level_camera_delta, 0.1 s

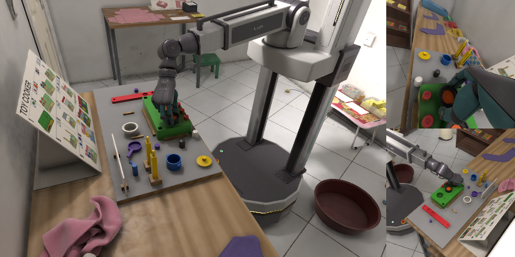R -53 549 778, 17 99 0, -28 5 -96, 48, tips 15 14 122, 24 77 123, 6 77 122, -8 29 64, -17 31 57. Base. Camera 1473, 2 61 79, 100 -4 0

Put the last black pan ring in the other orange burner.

R500502500500500500499t500499500i500501500m500501500r500500501l499500500
